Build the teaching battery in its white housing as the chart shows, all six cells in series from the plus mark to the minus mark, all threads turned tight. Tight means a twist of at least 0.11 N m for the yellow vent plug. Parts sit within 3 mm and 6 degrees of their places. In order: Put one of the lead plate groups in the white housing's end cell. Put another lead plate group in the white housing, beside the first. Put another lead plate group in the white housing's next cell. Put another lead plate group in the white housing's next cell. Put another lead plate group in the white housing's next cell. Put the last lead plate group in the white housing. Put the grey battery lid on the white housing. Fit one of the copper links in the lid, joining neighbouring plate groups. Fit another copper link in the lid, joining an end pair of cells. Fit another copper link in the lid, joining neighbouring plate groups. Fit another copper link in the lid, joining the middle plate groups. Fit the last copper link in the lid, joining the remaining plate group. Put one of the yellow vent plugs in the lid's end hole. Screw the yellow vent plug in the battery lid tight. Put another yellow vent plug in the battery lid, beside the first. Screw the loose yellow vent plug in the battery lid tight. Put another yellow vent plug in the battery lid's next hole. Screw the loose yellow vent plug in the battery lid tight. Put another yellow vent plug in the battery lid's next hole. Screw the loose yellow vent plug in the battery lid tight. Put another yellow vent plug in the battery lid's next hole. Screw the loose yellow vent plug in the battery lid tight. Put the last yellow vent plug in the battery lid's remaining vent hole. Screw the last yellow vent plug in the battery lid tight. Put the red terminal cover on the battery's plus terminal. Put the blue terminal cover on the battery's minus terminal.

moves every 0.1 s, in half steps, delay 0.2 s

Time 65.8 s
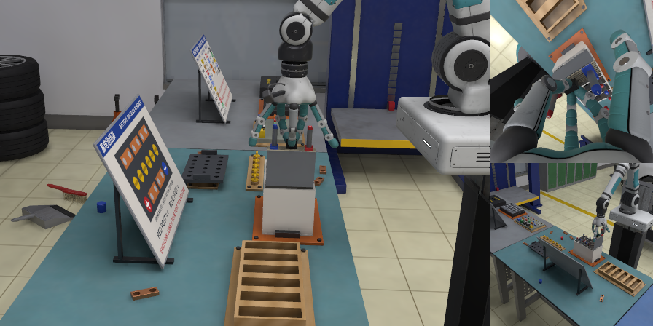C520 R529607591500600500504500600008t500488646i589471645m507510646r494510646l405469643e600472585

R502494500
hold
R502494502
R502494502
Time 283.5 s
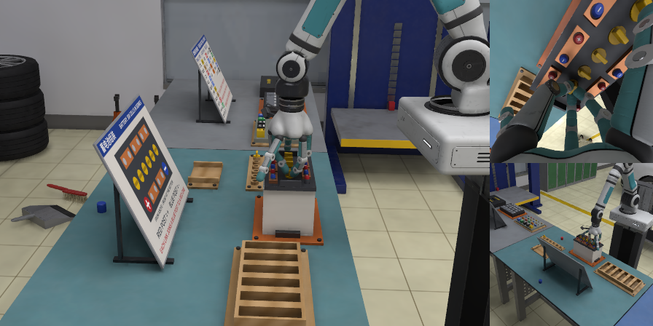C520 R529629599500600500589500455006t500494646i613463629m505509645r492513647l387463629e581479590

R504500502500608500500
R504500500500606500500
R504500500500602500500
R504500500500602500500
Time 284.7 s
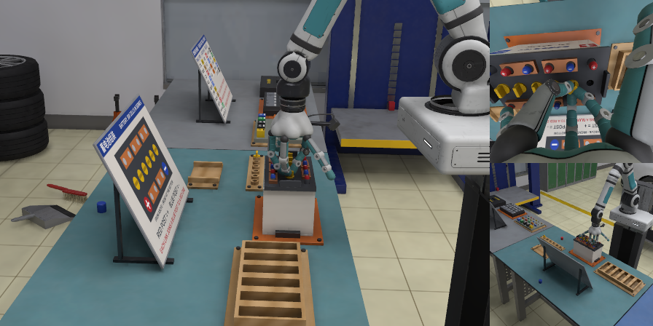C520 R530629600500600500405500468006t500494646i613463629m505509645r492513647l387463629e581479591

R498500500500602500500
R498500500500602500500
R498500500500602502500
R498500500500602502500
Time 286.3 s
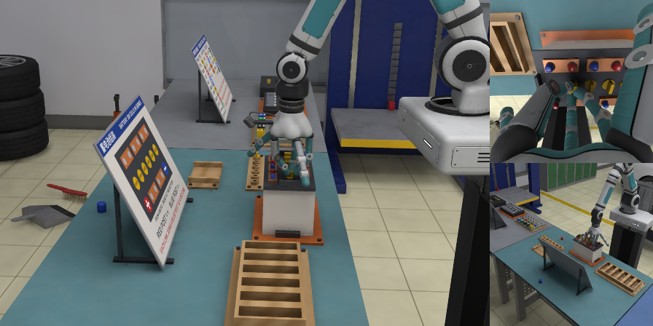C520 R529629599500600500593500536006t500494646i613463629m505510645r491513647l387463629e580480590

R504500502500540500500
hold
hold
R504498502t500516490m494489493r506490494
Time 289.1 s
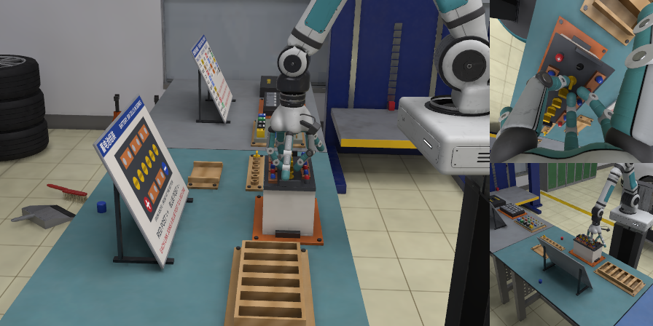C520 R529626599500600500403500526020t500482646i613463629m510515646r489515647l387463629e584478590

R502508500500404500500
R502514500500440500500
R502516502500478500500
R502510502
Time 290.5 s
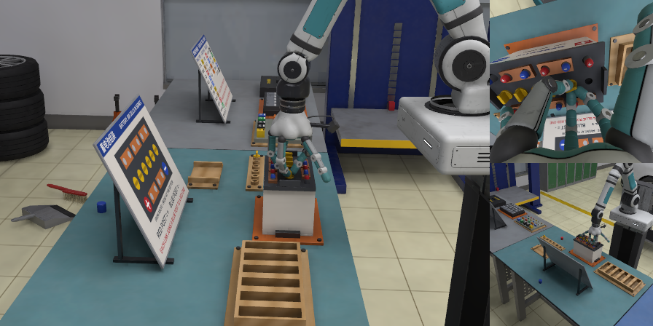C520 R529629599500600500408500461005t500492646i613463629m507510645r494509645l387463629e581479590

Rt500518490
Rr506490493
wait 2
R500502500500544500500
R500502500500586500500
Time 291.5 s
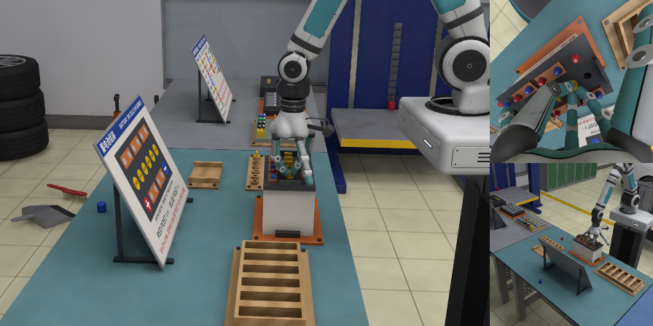C520 R529629599500600500402500520005t500494647i613463629m508511647r495511646l387463629e581479590

R500502500498604500500
R500502502498602500500
R500502502500602500500
R500502502500604500500
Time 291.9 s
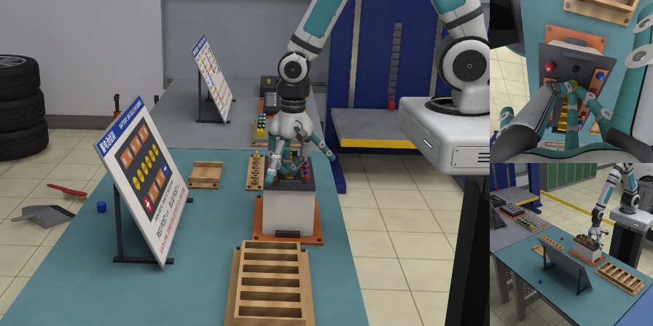C520 R529629599500600500444500583005t500495646i613463629m508511647r495511646l387463629e581479590

R500502502500604500500
R500502502500604500500
R500502502500604500500
R500502504500604502500
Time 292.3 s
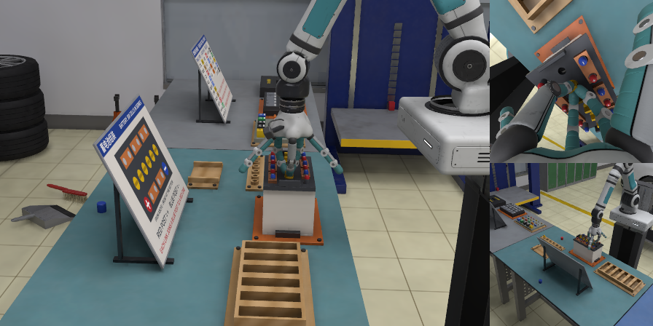C520 R529629599500600500518500598005t500495646i613463629m510509646r498513646l387463629e581479590

R500502504500602502500
R502502506500576500500m490496495r497484494
R502502506500536500500t500515490
Rm489497496r494484496
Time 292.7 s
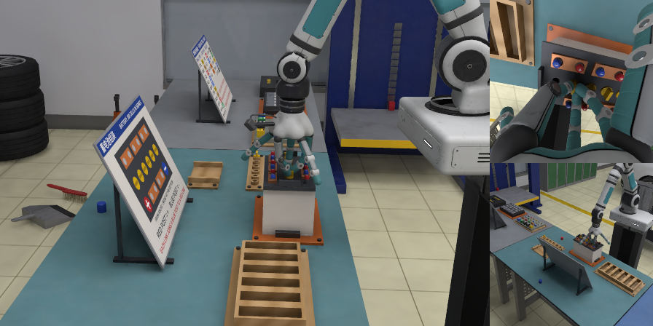C520 R529629599500600500580500560007t500495646i613463629m512507646r503515645l387463629e581479590

Rt500515491m489498496r493484496
Rt500514491m491497496r495486496
R502500506t500507496m495499498r499495498
Rt500500499m501500500r499500500
R502498506t500499500
Rm500501500r498500500
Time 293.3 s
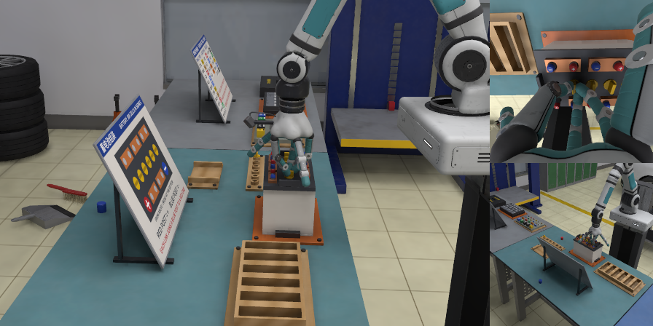C520 R529629599500600500584500554009t500494646i613463629m513506646r504517645l387463629e581479590

Rt500500499m499502500r498500500
Rt500499499m500502500r498501500
R500486504t500495499m502505500r494503500
R500462506t500489499m501507500r491505501
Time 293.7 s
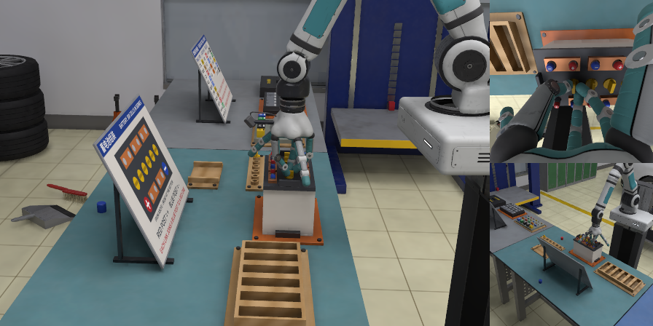C520 R529629599500600500585500553012t500492646i613463629m514507646r503518645l387463629e581479590

R497448522500490500500t500489499m499507501r486501502
R497450548500476500500t500494501m497504501r490498502
R492466580500458500500t500499501r495496501
R489484606500442500500m498500500r499496500
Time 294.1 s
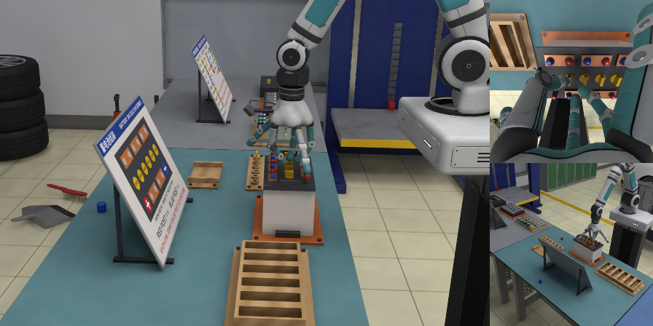C520 R528620604500600500580500560025t500480646i613463629m513515647r490519646l387463629e588476591

R486498620502434498500t500502500r501496500
R486502622502432500500t500501500
R486506622502432500500m499500500
R488510620502432500500
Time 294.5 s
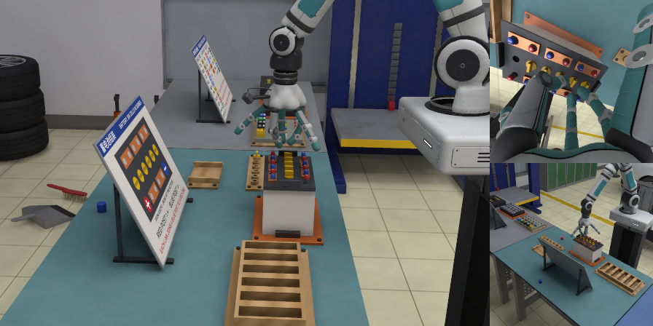C520 R525618628500600499544501590021t500482647i613463629m511515647r489515647l387463629e585479600

R488516618502432500500
R486524618502432500500
R486532616502432500500
R487540614502432500500
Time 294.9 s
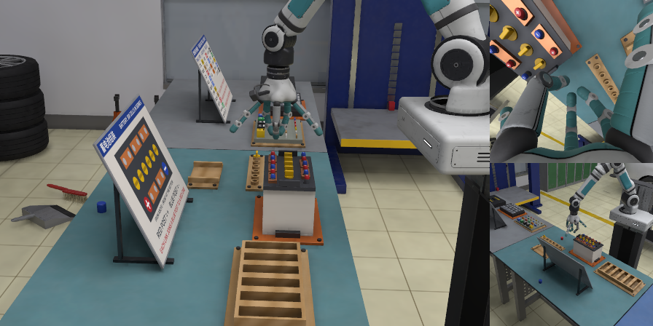C520 R522622654500600500494500600020t500482647i613463629m511515647r490514647l387463629e579486613

R489544610502432500500
R489546608502432500500
R487548608502432502500
R487548608502432502500
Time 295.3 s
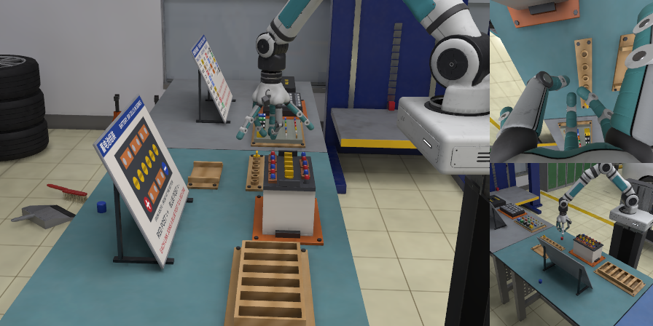C520 R519632679500600500445501584020t500482647i613463629m511515647r490514647l387463629e572499629

R487548608502434500500
R487548608502434500500
R487546604502434502500
R489544600502436502500
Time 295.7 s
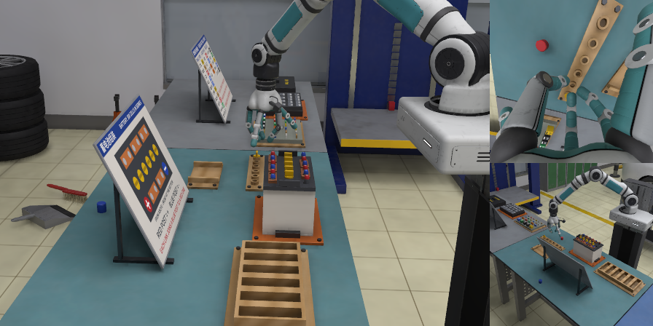C520 R516643704500600499411501546020t500482647i613463629m511515647r490514647l387463629e568518643

R490536582502446500500
R492528562502462500500
R495514534502478502500
R500504512502490502500
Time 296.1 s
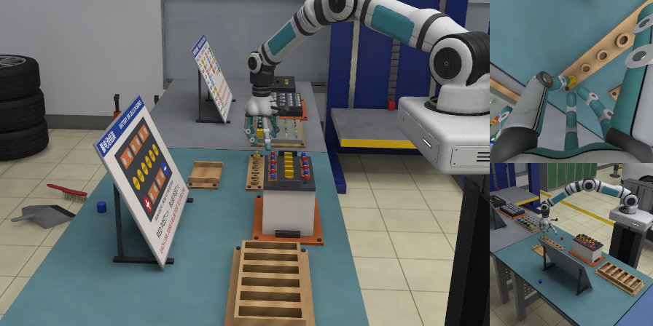C520 R513651722500600499400501508020t500482647i613463629m511515647r490514647l387463629e567538652

hold
hold
hold
hold
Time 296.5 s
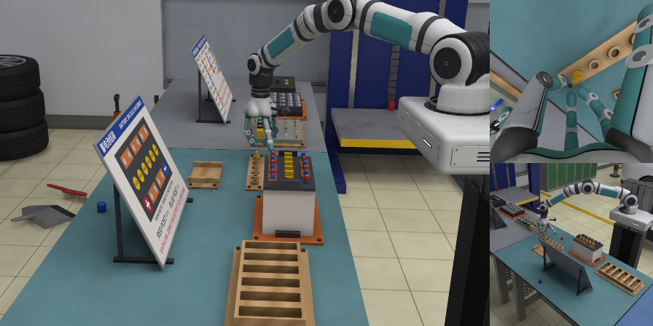C520 R513652724500600500400500504020t500482647i613463629m511515647r490514647l387463629e568540653

hold
R502496496
hold
R502496496
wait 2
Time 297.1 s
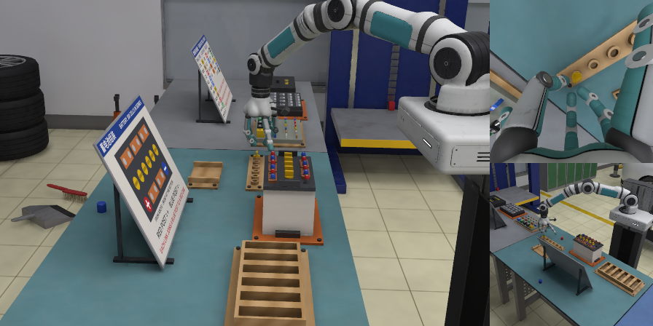C520 R513652724500600500400500504020t500482647i613463629m510515647r490514647l387463629e568540653

R496514490500502500500
R490530484
R492534488
R496526494
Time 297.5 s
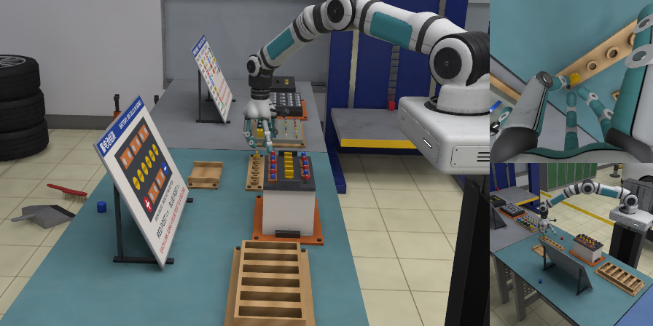C520 R512655722500600500400500505020t500482647i613463629m511515647r490514647l387463629e566542652

R500516496
hold
hold
Rt500509500m496494500r504494500
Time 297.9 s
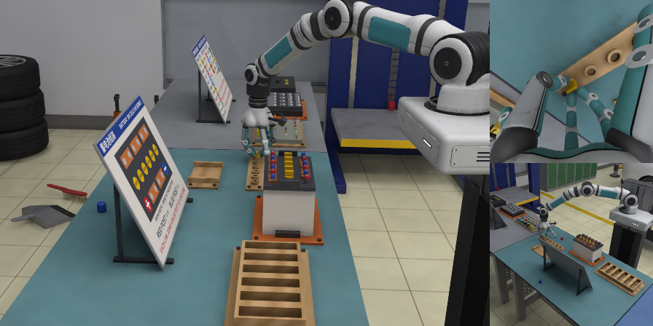C520 R511660721500600500400500505020t500482647i613463629m510515647r490514647l387463629e566545652

Rt500514496m494492496r506492496
Rt500516494m493491495r507491495
Rt500514493m493490493r507490493
Rt500518490m493490493r507489493
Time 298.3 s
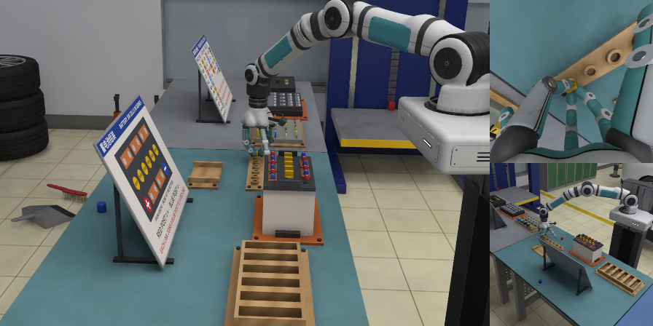C520 R511659721500600500400500505005t500492645i613463629m507510645r493510645l387463629e566545652

Rm493489492r507489492
hold
R502498498
Rr507488492
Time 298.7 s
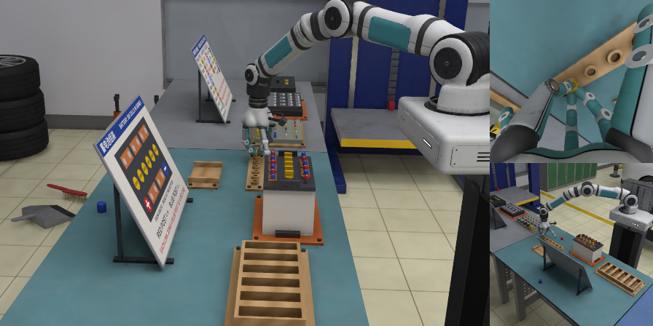C520 R511659721500600500400500505004t500494646i613463629m507510645r494510645l387463629e566544652

hold
hold
R502470494
R502444486500496500500
R507432454500484500500
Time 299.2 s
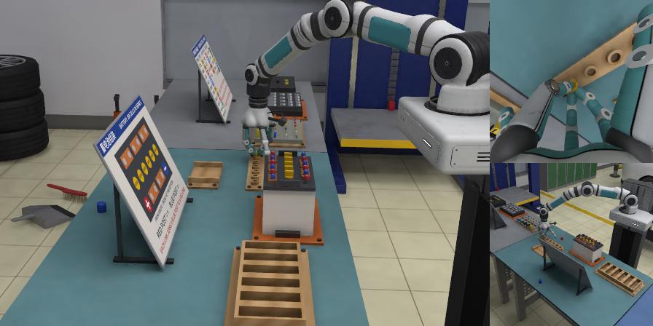C520 R512659721500600500400500505004t500494646i613463629m507510645r494510645l387463629e566542652

R512436420500472500500
R515438400500466500500
R517444390500462500500
R517446388498460498500
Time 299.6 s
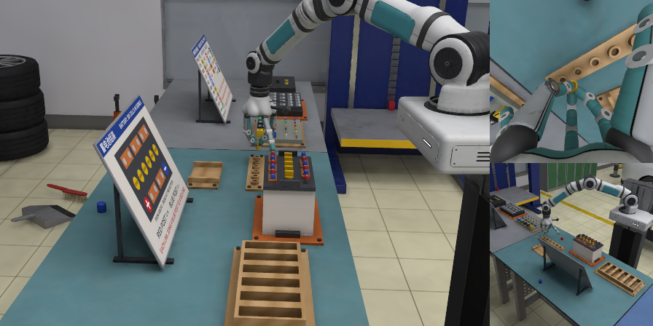C520 R513645709499600500401499490004t500494646i613463629m507510645r494510645l387463629e567520644

R515446388498458498500
R515446388498460500500
R517446388498460500500
R517446388500460500500
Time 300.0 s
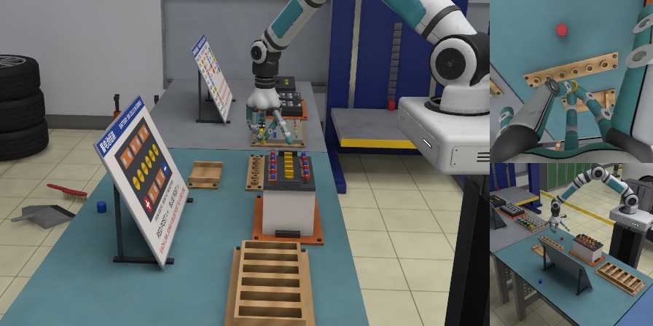C520 R516634685500600500408500460004t500494646i613463629m507510645r494510645l387463629e571501630

R515448388500460498500
R515452386498460498500
R515456386498458498500
R518462384498458500500
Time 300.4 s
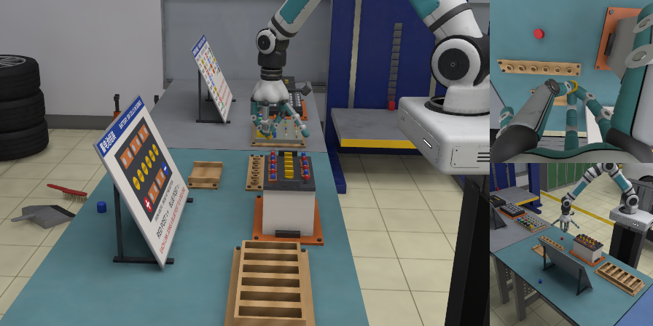C520 R519623661500600501424500435004t500494646i613463629m507510645r494510645l387463629e578487614

R518470382498460500500
R518478380498460500500
R516486380498458500500
R516492380498458498500
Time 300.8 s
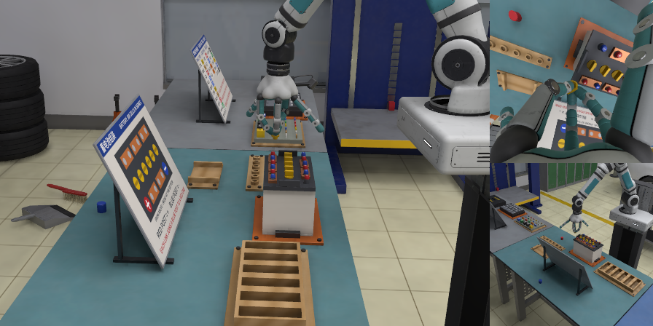C520 R523616635500600501448501415004t500494646i613463629m507510645r494510645l387463629e586478600

R516496378498460498500
R516498378498460500500
R516504384498462500500
R513524410498470500500
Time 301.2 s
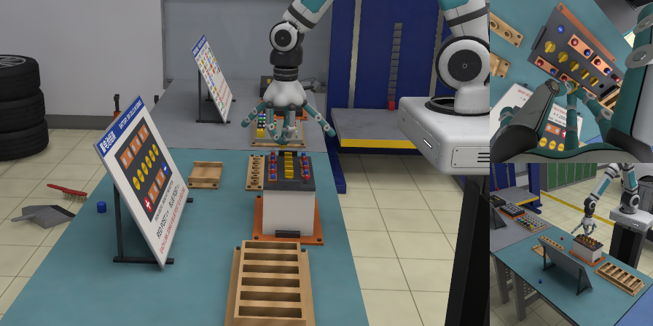C520 R526614608500600501477501403004t500494646i613463629m507510645r494510645l387463629e592475590

R508544442498480500500
R503552474
R500546494
R502526502
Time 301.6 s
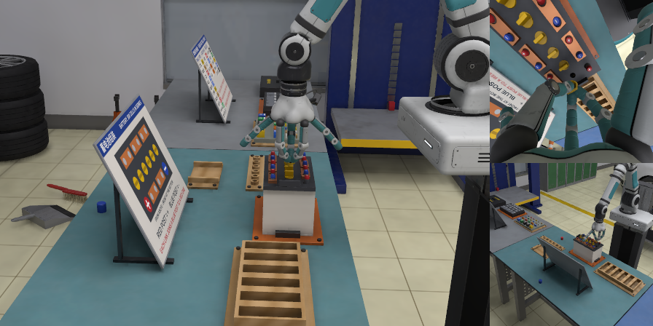C520 R529621591500600501496501400004t500494646i613463629m507510645r494510645l387463629e587476586

R502508502
hold
hold
hold
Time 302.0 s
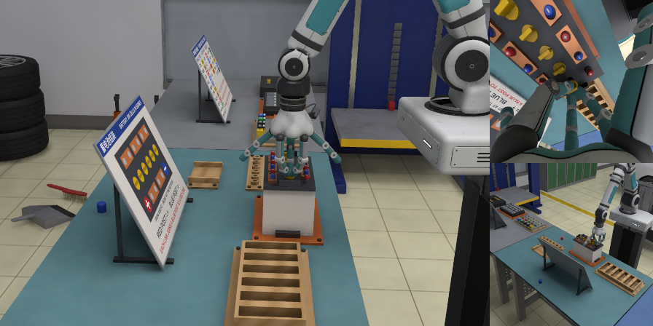C520 R529626591500600500496500400004t500494646i613463629m507510645r494510645l387463629e584478587

hold
R500498504
hold
R502498504
hold
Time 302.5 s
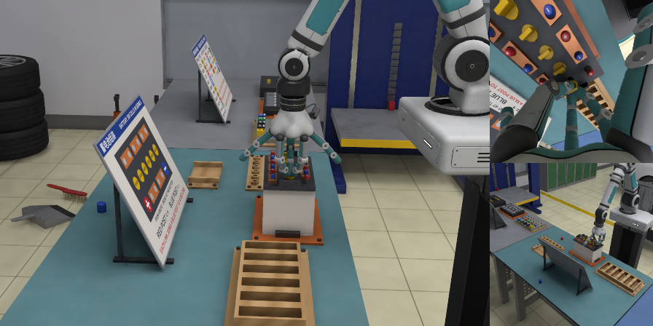C520 R529626591500600500496500400004t500494646i613463629m507510645r494510645l387463629e584478587

hold
R502506502
R502510504
R502512504
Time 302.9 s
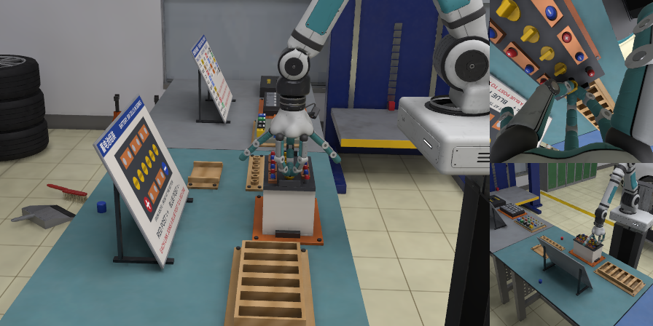C520 R529626591500600500496500400004t500494646i613463629m507510645r494510645l387463629e583478587

R502512502500506500500
R502506500500542500500
R502500498500582502500
R504500498500602502500
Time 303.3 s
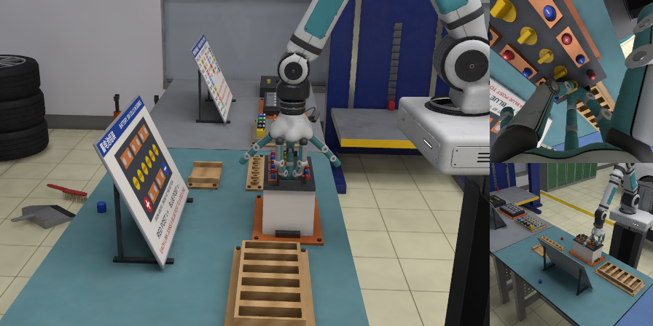C520 R529629592500600500490500400004t500494646i613463629m507510645r494510645l387463629e581479587

R504500500498606500500
R502500500498606500500
R502500500500604500500
R502500500500604500500
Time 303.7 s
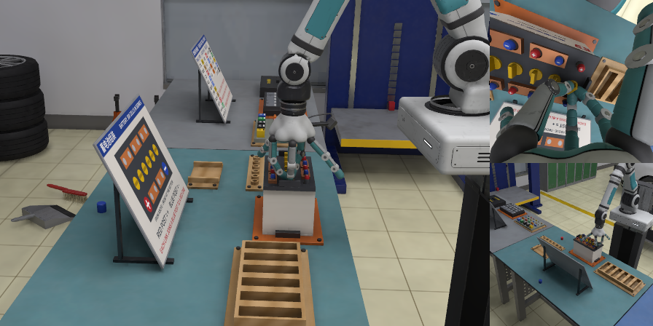C520 R529629592500600500424500435004t500494646i613463629m507510645r494510645l387463629e581479587

R502500500500606500500
R500500500500606500500
R500500500500604500500
R500500500500604502500
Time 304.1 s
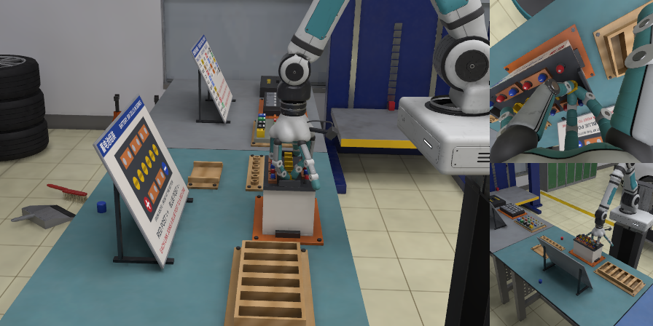C520 R529629591500600500400500508004t500494646i613463629m507510645r494510645l387463629e581479587

R500500502500604502500
R500500502500604500500
R500500502498604500500
R500500502500604502500
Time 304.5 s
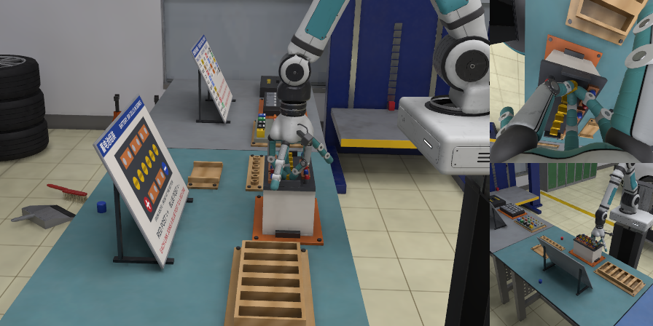C520 R529629591500600501436500577004t500494646i613463629m507510645r494510645l387463629e581479587

R500500502500606502500
R500500502500606500500
R502500502500604500500
R502500502500604500500
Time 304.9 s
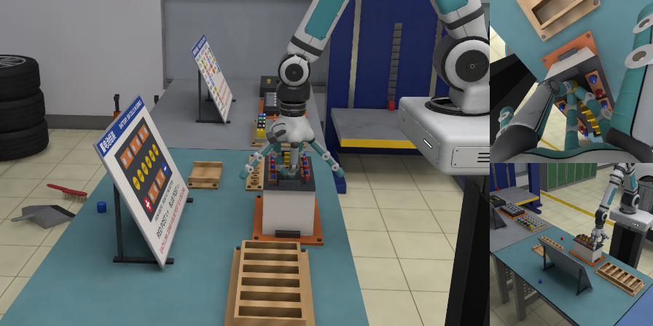C520 R528629591500600500510500599004t500494646i613463629m507510645r494510645l387463629e581479587

R502500504500604500500
R502500504500604500500
R502500502500606500500
R502500502500600500500
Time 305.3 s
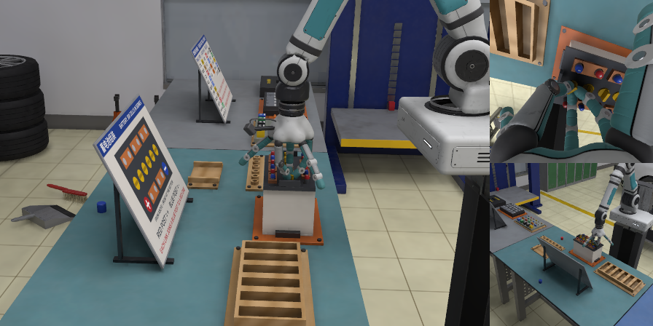C520 R528629591500600500578499563004t500494646i613463629m507510645r494510645l387463629e581479587

R504500502500564502500
R504500502500524502500
R504500502500504500500
hold
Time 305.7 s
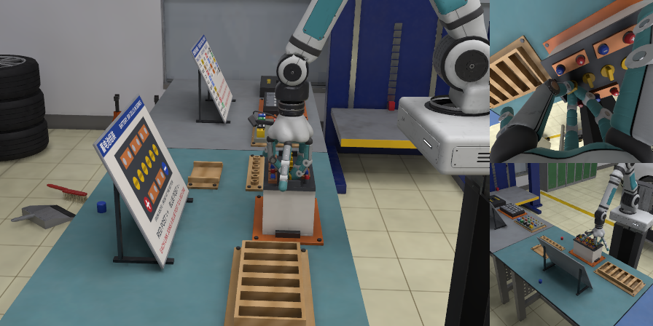C520 R528629591500600500600500509004t500494646i613463629m507510645r494510645l387463629e581479587

hold
R502498500t500508495m496494496r503494496
Rt500499500m500499500r500499500
Rm500501500r499500500
R502498502r499500500
Rt500500499m500501499r499501499
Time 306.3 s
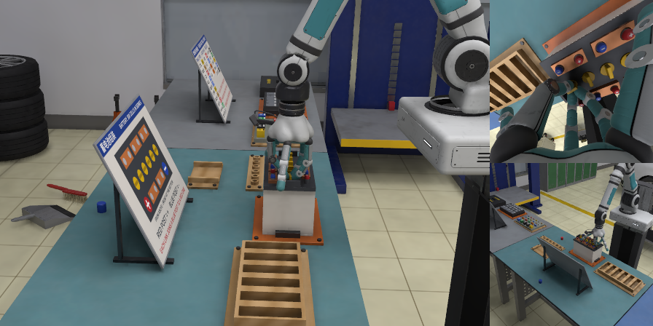C520 R528629591500600500600500509008t500492646i613463629m508511646r494511646l387463629e581479587

Rt500499499m501501499
R502492500t500495500m503503500r497504500
R502484500500494500500t500491500m503503501r495505501
R502482502500458500500r496504501
R502484502500418500500t500496501r498501501
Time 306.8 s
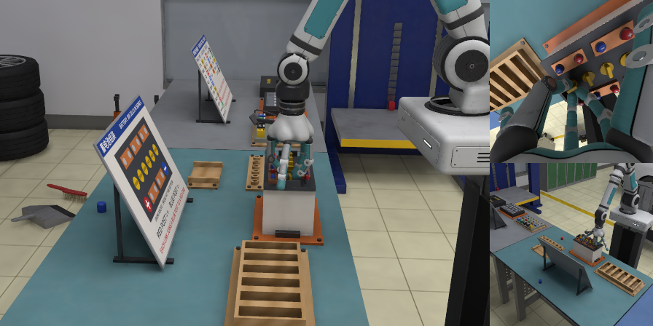C520 R528627591500600500599500511016t500487646i613463629m510514646r491515646l387463629e582478587

R502490502500402500500m500500501r500499501
R502496502500398500500r501498500
R502498502500398500500r501498500
R502498502500398500500
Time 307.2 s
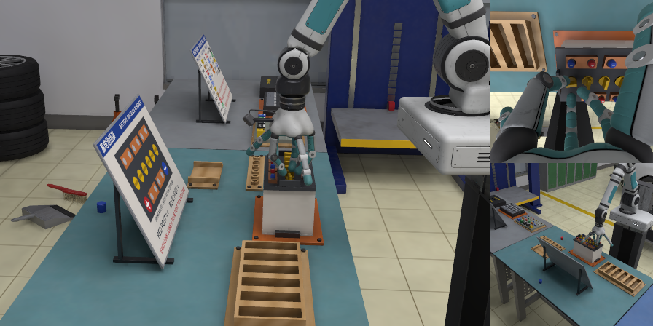C520 R528625591500600500570500571021t500482647i613463629m511515647r489515647l387463629e584478587

R502500500500398500500
R502500500500398500500
R502498502500400500500
R502498502500400500500
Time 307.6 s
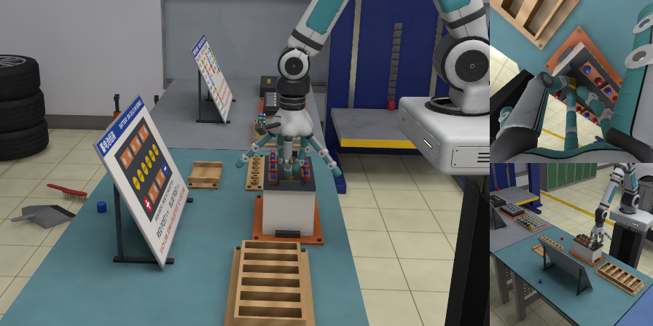C520 R528626591500600501500499600020t500482647i613463629m511514647r490514647l387463629e584478587

R502498502500398500500
R502500502500398500500
R502500502500398500500
R502498500500398498500
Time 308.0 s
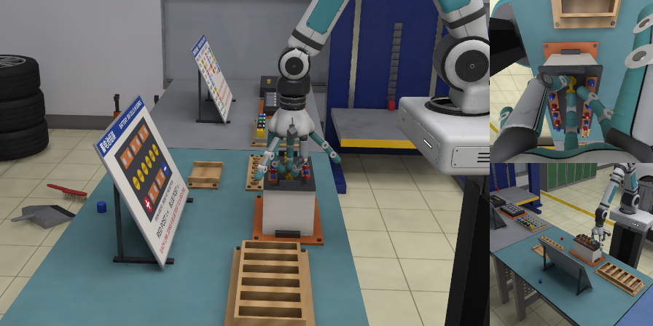C520 R528625591499600500431499572019t500482647i613463629m511514647r490514647l387463629e584478587

R502498500500398498500
R502498502500398500500
R502498502500400500500
R502498502500400500500
